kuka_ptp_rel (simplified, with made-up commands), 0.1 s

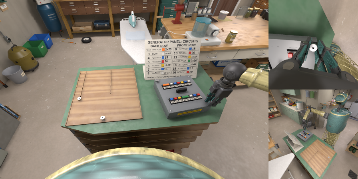R joints 121 82 49 122 -92 -79 130, 558 -472 968, 0 0 -100, -100 3 0, 22. Torso joints 719. Base. Head -1 48. Camera 129 -3 1566, 67 -1 -74, -2 -100 0

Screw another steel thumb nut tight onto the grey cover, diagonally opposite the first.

GRIP(11.7)
